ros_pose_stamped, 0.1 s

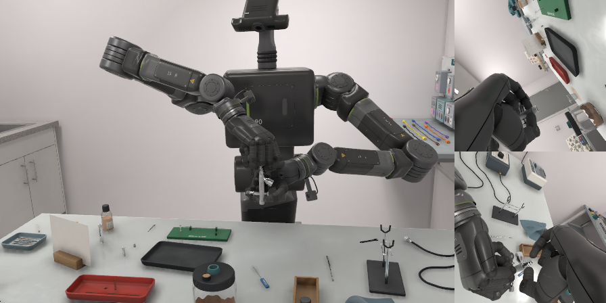R 445 -42 217, 4 4 -100, 62 78 6, 7, tips 17 31 106, 18 63 108, 6 43 74, -10 41 64, -21 39 58. L 450 -47 151, 92 -34 -22, 35 94 0, 0, tips 18 -35 106, 19 -55 108, 7 -45 62, -11 -43 55, -23 -42 51. Base. Camera 1377 -72 502, -97 -5 -24, -4 100 -4
right_pose: {position: {x: 0.4450, y: -0.0422, z: 0.2170}, orientation: {x: 0.327, y: 0.945, z: 0.024, w: 0.015}}
right_gripper: {position: 0.0072}
right_thumb: {thumb_x: 0.0172, thumb_y: 0.0309, thumb_z: 0.1061}
right_index: {index_x: 0.0182, index_y: 0.0629, index_z: 0.1081}
right_middle: {middle_x: 0.0062, middle_y: 0.0433, middle_z: 0.0737}
right_ring: {ring_x: -0.0099, ring_y: 0.0412, ring_z: 0.0644}
right_little: {little_x: -0.0211, little_y: 0.0388, little_z: 0.0582}
left_pose: {position: {x: 0.4501, y: -0.0469, z: 0.1509}, orientation: {x: 0.137, y: 0.768, z: -0.109, w: 0.616}}
left_gripper: {position: 0.0000}
left_thumb: {thumb_x: 0.0178, thumb_y: -0.0354, thumb_z: 0.1058}
left_index: {index_x: 0.0188, index_y: -0.0550, index_z: 0.1076}
left_middle: {middle_x: 0.0066, middle_y: -0.0454, middle_z: 0.0624}
left_ring: {ring_x: -0.0106, ring_y: -0.0433, ring_z: 0.0553}
left_little: {little_x: -0.0225, little_y: -0.0424, little_z: 0.0509}
base: {forward: 0.0000, left: 0.0000, turn_left: 0.000}

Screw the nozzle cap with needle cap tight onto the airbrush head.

right_pose: {position: {x: 0.4455, y: -0.0410, z: 0.2169}, orientation: {x: 0.182, y: 0.983, z: 0.026, w: 0.011}}
right_gripper: {position: 0.0075}
right_thumb: {thumb_x: 0.0172, thumb_y: 0.0303, thumb_z: 0.1061}
right_index: {index_x: 0.0181, index_y: 0.0629, index_z: 0.1080}
right_middle: {middle_x: 0.0062, middle_y: 0.0434, middle_z: 0.0740}
right_ring: {ring_x: -0.0099, ring_y: 0.0413, ring_z: 0.0646}
right_little: {little_x: -0.0211, little_y: 0.0387, little_z: 0.0590}
left_pose: {position: {x: 0.4500, y: -0.0471, z: 0.1510}, orientation: {x: 0.137, y: 0.768, z: -0.109, w: 0.616}}
left_thumb: {thumb_x: 0.0194, thumb_y: -0.0554, thumb_z: 0.0940}
left_index: {index_x: 0.0239, index_y: -0.0349, index_z: 0.0898}
left_middle: {middle_x: 0.0066, middle_y: -0.0454, middle_z: 0.0619}
left_ring: {ring_x: -0.0108, ring_y: -0.0435, ring_z: 0.0549}
left_little: {little_x: -0.0216, little_y: -0.0421, little_z: 0.0502}
